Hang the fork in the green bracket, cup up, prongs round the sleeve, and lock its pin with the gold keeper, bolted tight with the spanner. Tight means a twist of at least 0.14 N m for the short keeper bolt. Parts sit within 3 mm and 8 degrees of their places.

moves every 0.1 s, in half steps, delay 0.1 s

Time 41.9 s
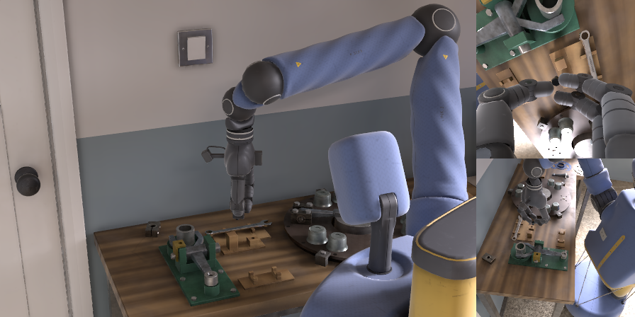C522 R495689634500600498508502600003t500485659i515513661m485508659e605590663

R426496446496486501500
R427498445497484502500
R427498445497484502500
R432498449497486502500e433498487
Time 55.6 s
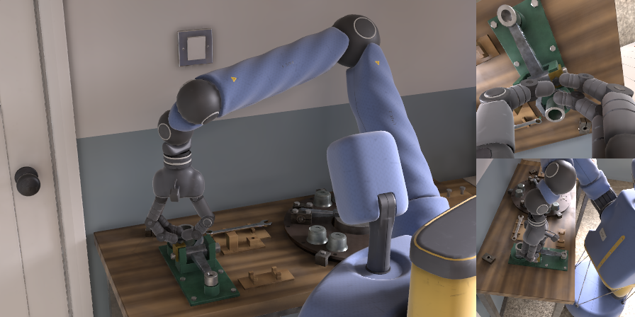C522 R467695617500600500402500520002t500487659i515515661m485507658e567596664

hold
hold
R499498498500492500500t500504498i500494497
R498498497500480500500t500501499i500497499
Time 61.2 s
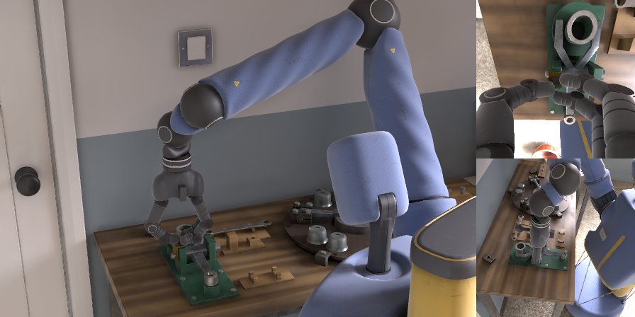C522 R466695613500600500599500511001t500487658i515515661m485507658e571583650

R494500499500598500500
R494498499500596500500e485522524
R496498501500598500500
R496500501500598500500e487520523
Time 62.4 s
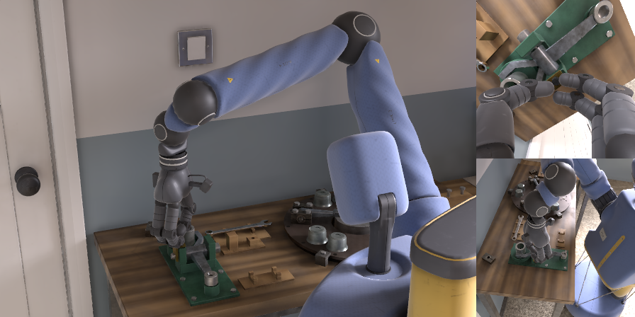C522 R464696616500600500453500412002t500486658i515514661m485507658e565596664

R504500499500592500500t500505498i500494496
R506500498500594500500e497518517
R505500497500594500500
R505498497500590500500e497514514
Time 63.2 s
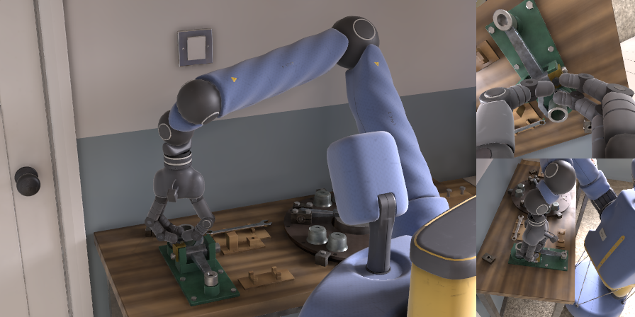C522 R467696617500600500403500523001t500487659i515515660m485507658e566597666

hold
R499500498500492500500t500503498i500495498e507488488
R498498497502478499500t500501499i500498499e510480479
R496498498503450501500t500499500i500501500m500501500e507482481
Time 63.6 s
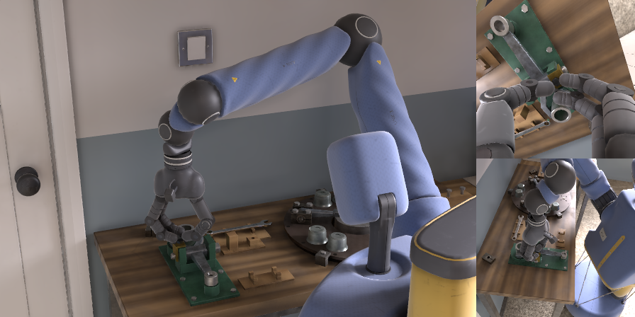C522 R467696617500600500403500522001t500487659i515514660m485507658e567595663

R494498499500422500500t500498500i500503500m500502500
R493498497500408500500t500496500i500504500m500504500e504484485
R493498497500406500500t500495500i500504500m500508501
R494496494500406500500t500497500i500501500m500508501e506484479
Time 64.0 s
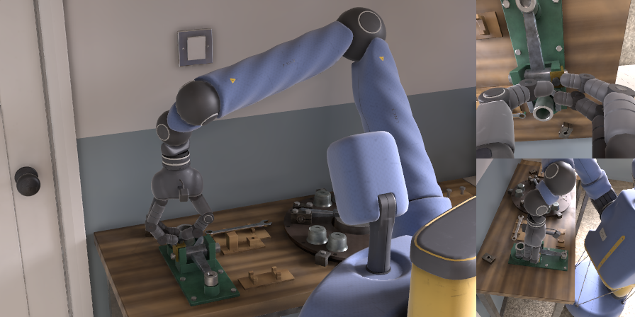C522 R465696617500600500407500463007t500484659i515517660m485509658e568591659

R494498494500404500500i500499500e506482477
R496498493500404500500m500503501e506482477
R496498491500404500500e504482478
R498498489500404500500m500501501e504484478
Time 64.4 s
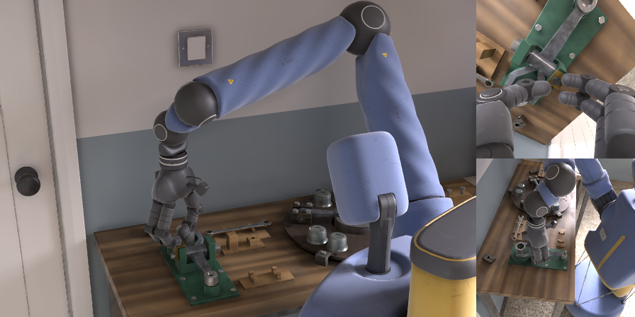C522 R464696616500600500457500410013t500481659i515517660m485516659e569586653

R499498491500404500500e507484478
R499498491500404500500e507484478
R500498493501406502500e509482477
R502498492500404500500
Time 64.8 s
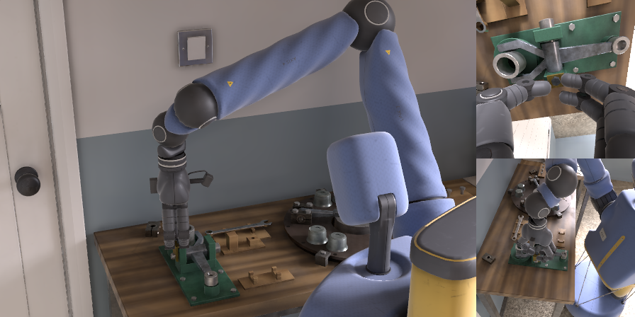C522 R464696615500600500529500404013t500481659i515517660m485517660e570582647

R503498491500404500500e509482474
R503496491500404500500e513480472
R506496494500404500500e514482474
R506498494500404500500e514484474
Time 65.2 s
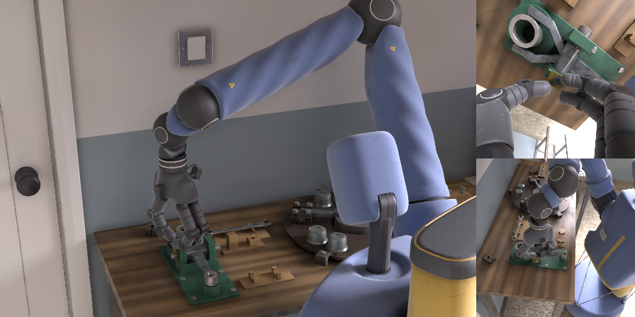C522 R465696613500600500581500441013t500481659i515517660m485517660e572579642

R507500496500406500500e514484474
R507498496500404500500e513484472
R506496498500404500500e513484472
R507496500500404500500
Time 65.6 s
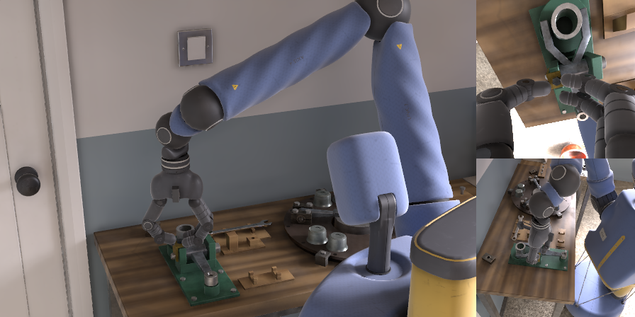C522 R466696613500600500599500512013t500481659i515517660m485517660e575575635

R507498500500404500500e513484472
R506498501500404500500
R503498501500404500500e509486470
R501498502500404500500
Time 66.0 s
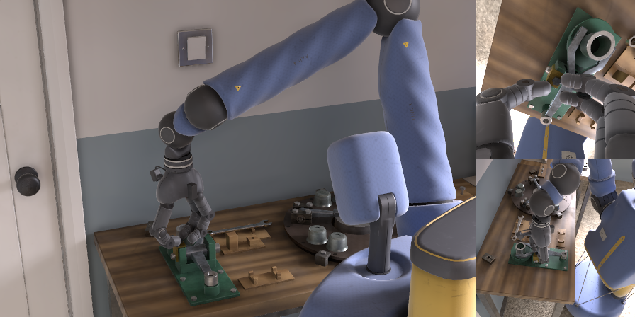C522 R467696614500600500565500576013t500481659i515517660m485517660e577571628

R502498503500406500500e507486467
R502498503500404500500
R502498503500404500500e504488466
R501498504500412500500
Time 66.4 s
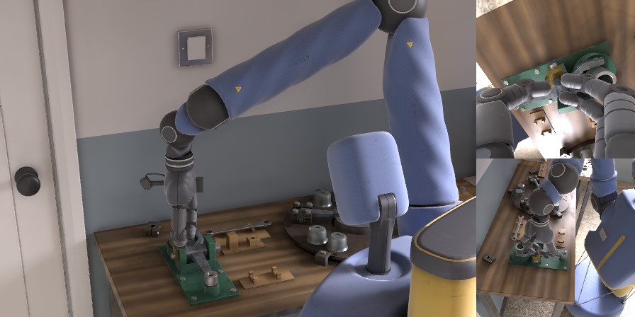C522 R468696615500600500487500599013t500481659i515517660m485517660e579567618

R499498503500428500500e499504513
R498498501500450500500e498512540
R498498501500476500500
hold
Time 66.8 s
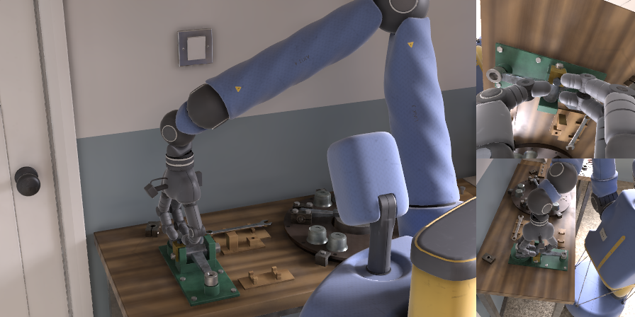C522 R468696616500600500442500582013t500481659i515517660m485517660e579568621

hold
hold
R501500497500504500500t500506500i500495500m500495500e499506517
R501500497500510500500e499512532
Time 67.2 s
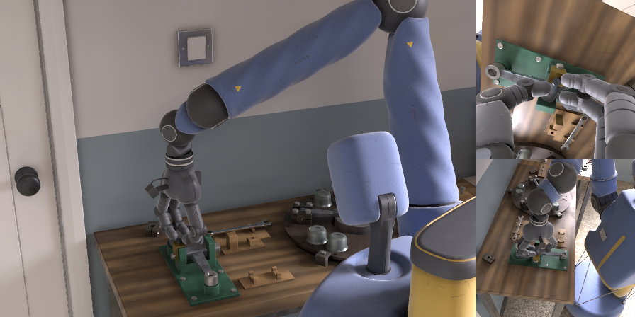C522 R468696616500600500442500581013t500481659i515517660m485517660e579568621

R501498497500518500500i500495500m500495500e497518543
R501498494500526500500t500504499i500500499m500495500e495520549
R501498494500546500500t500499499m500495500
R500500493500564500500t500500499i500498499m500500499
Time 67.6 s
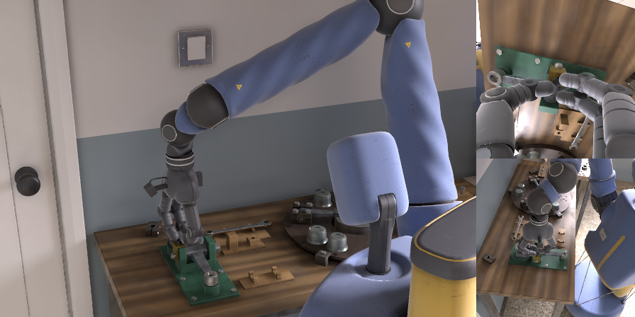C522 R468696616500600500453500588004t500487659i515515661m485511660e578571629

R499498491502578499500t500502498i500496499m500500499
R501498490502590499500t500504497i500494498m500499498
R499498491500592500500t500505497
R499500491500592500500i500493497m500498499e491518533
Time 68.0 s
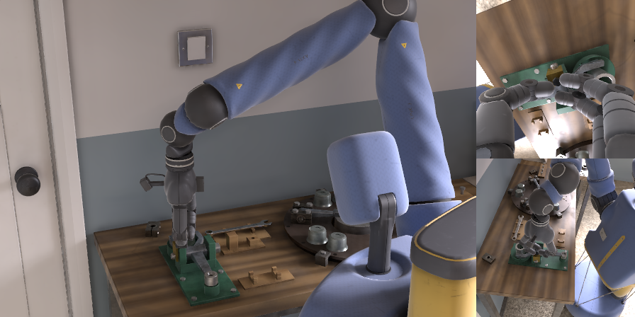C522 R468696614500600501510499599003t500487658i515515661m485510659e577574636

R497500492500594500500e489516527
R496500493500596500500e487518528
R496498493500598500500t500504498e487522531
R494498494500596500500e485522532
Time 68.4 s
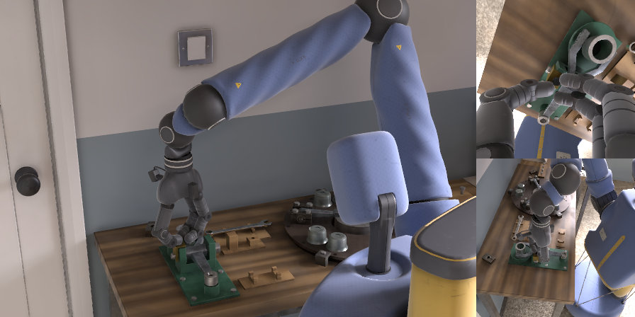C522 R467696613500600500580500560002t500487658i515515661m485508658e574579644

R494500494500596500500e484520530
R493500497500598500500e483520528
R493500497500598500500
R494500499500596500500e484522527
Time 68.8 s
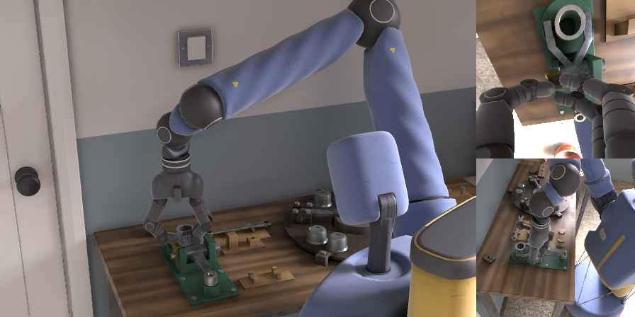C522 R466696613500600500600500498002t500487659i515515661m485508658e571582648

R494500499500596500500
R496500501500596500500e486522526
R497500502500596500500
R498498504500598500500e488522525
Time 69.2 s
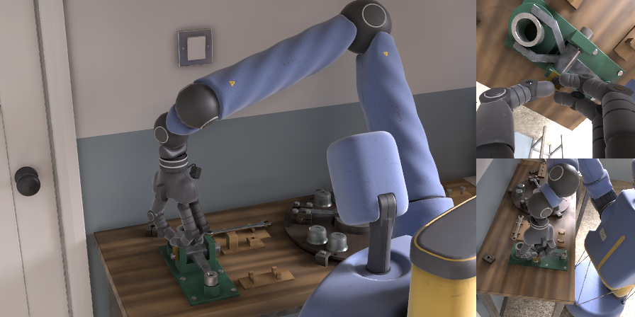C522 R464696614500600500572500431002t500486659i515514661m485508658e568587654

R498500504500598500500
R499500503500596500500e491520523
R501500504500596500500
R502500503500598500500
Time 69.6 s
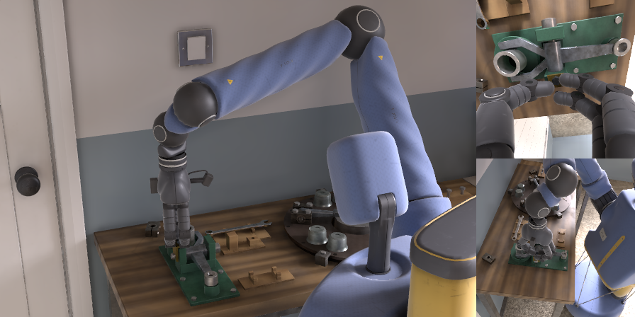C522 R464696615500600500505500400002t500486659i515514661m485508658e566591659

R504500502500598500500e494520521
R506500501500596500500
R506500501500596500500
R506500498500594500500e493518519
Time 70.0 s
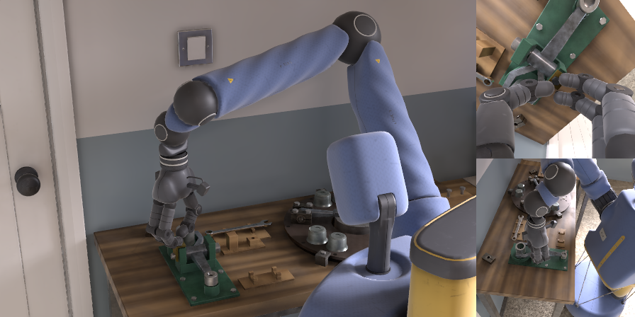C522 R465696616499600500435500424002t500486659i515514661m485508658e565596664

R506500498502592499500
R505498497502592499500e494516516
R507498496500588500500e502510511
R504500495500574500500e513488491
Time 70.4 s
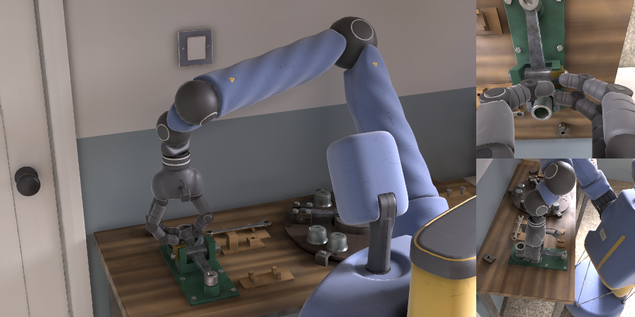C522 R466696617500600500401500486002t500486659i515514661m485508658e564599668

R504500495500552500500e518474476
R502498496500526500500
hold
hold
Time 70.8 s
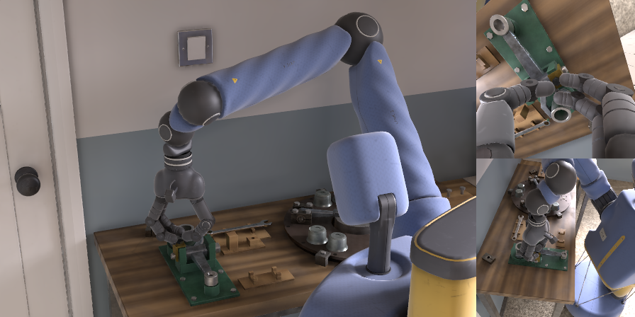C522 R467696617500600500404500527002t500487659i515515661m485508658e567596665

R498498497500490500500t500504498
R498498497500478500500t500502499i500497498e501494494
R496498498500450500500t500499500i500501500
R494498499500422500500t500498500i500502500m500502500e503486486
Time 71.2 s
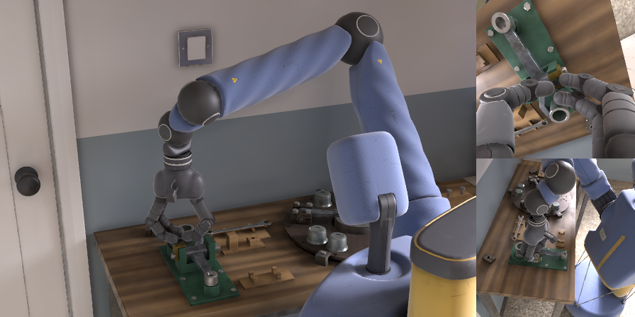C522 R467696617500600500401500514002t500487659i515515661m485508658e567595663

R493498497500408500500t500496500i500504500m500504500
R494498494501406502500t500495500i500505500m500505500e504484481
R492500496501404502500i500502500m500506501e504484478
R494496494500404500500t500498500m500505502e504484478
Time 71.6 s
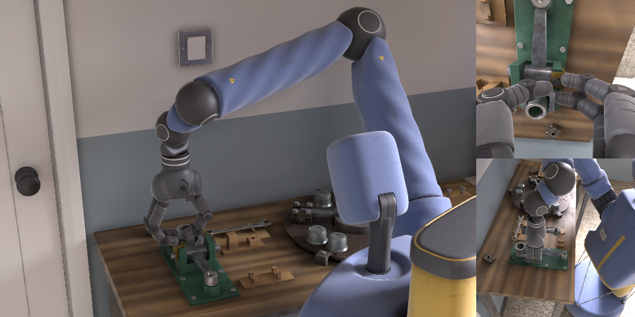C522 R465696617500600500411500455009t500483659i515518661m485511658e568591660

R496498493500404500500i500498499m500504501e503484479
R497498492500404500500m500503501e504482481
R499498491500404500500e504482478
R499498491500404500500e506482477
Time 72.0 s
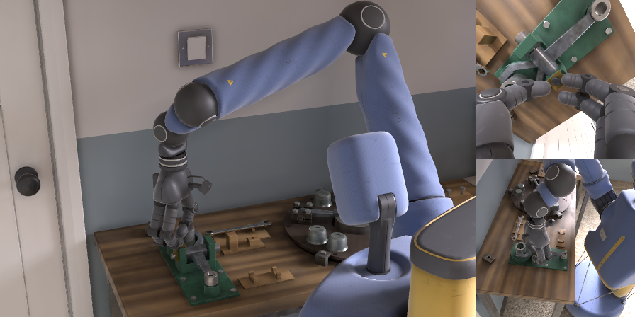C522 R464696616500600500474500403013t500481659i515517660m485516660e569586653

R499498491501404502500e506484477
R499498491501404502500e509484477
R502498492500404500500e509482474
R503496491500404500500
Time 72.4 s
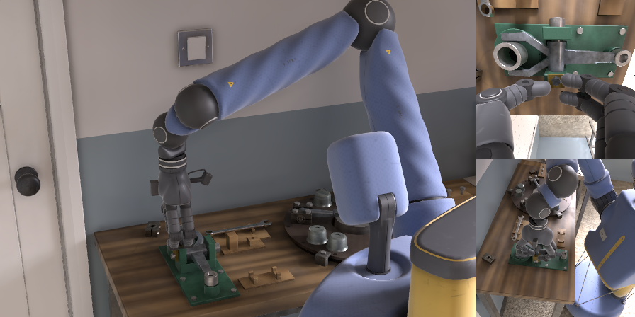C522 R464696614500600500538500408013t500481659i515517660m485517660e570583648

R504496492500404500500
R506498494500404500500e511482473
R506500494500404500500e513480469
R506498494500404500500e513482472
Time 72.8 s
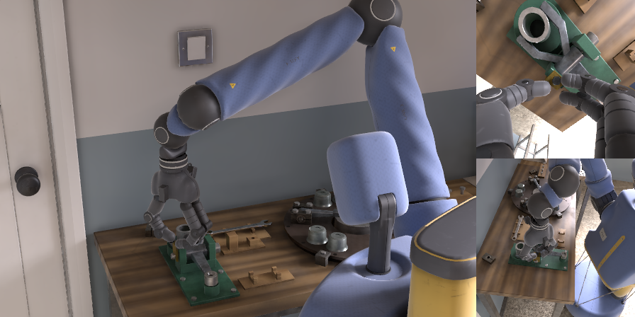C522 R465696613500600500594500467013t500481659i515517660m485517660e573577640

R507498496500404500500e514484474
R506496498500404500500e514484474
R506496498500404500500
R507498500500404500500e513484472
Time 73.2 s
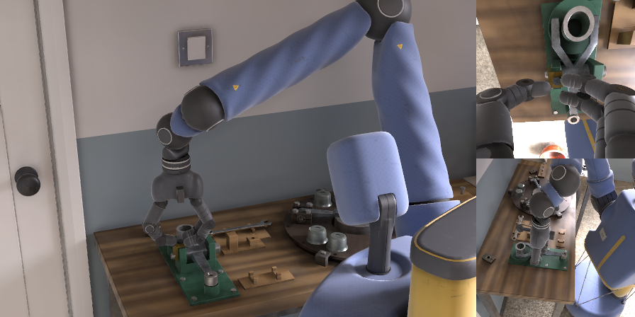C522 R467696613500600500592500540013t500481659i515517660m485517660e576574634

R506498501500404500500
R504498502500404500500e511484469
R502498503500404500500
R502498503500404500500
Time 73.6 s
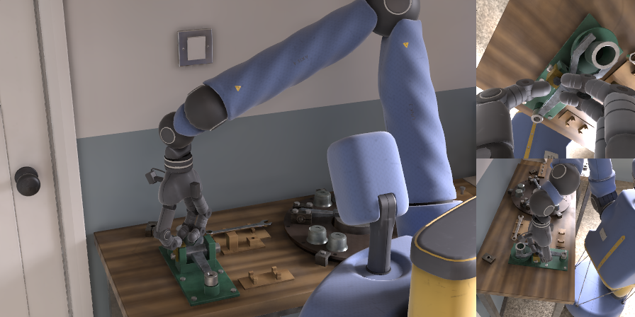C522 R468696614500600500549500587013t500481659i515517660m485517660e577571628

R502498503500404500500e508486468
R501498504500404500500
R499498503500410500500
R499498503500426500500e501504512
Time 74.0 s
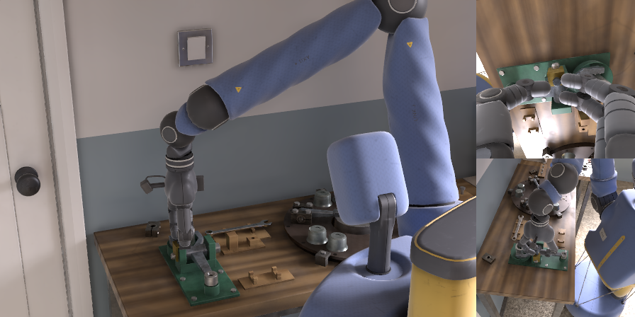C522 R468696615500600500469500595013t500481659i515517660m485517660e578567619

R498498501500450500500e500512536
R498498501500476500500
R501498497500494500500
hold
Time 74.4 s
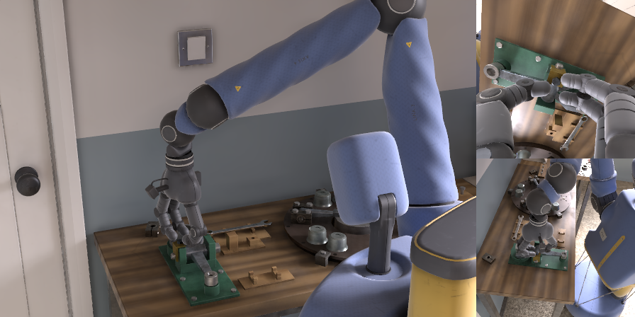C522 R468696616500600500440500580013t500481659i515517660m485517660e578569623

hold
R499498498500504500500t500506500i500495500m500495500e497506517
R501498497500510500500e497512528
R501498497500518500500i500495500e496518541
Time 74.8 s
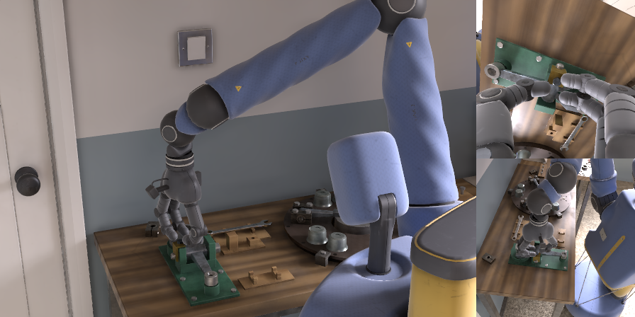C522 R468696616500600500441500581012t500482659i515516660m485516660e578569624

R501498494500526500500t500504499i500500499m500495500e495522549
R501498494500546500500t500499499m500495500
R502498492502566499500m500495500
R501498490502580499500t500501499i500498499m500501500
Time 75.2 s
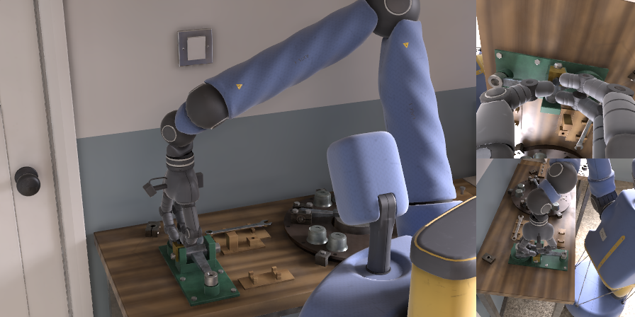C522 R468696616500600500462500592003t500486659i515515660m485510660e578573633

R498498489500590500500t500503499i500496499m500500499
R499500491500594500500t500505498i500494498m500499498
R499500491500594500500e487516528
R497500492500596500500e488516525
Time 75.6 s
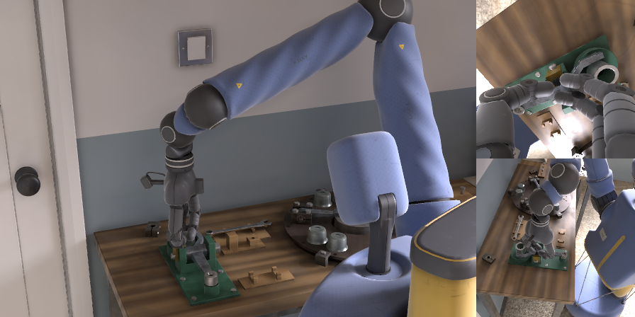C522 R468696614500600500528500596003t500486658i515515660m485509659e576577640

R497500492500596500500e486520529
R497500492500596500500e486522529
R496500493500594500500e483520528
R496500493500596500500e482520527
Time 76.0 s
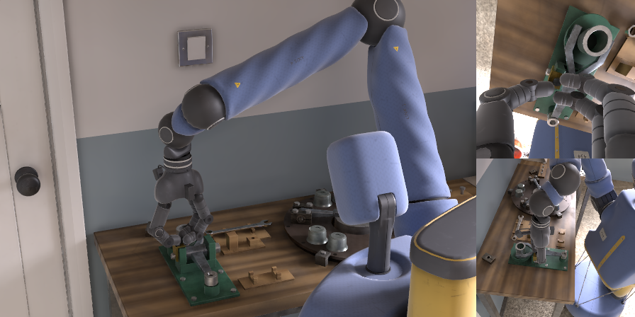C522 R467696613499600500585500552002t500486658i515515661m485507658e574580646

R495500496500596500500e482522527
R495500496500594500500
R495500496500594500500e483522526
R495500496500596500500
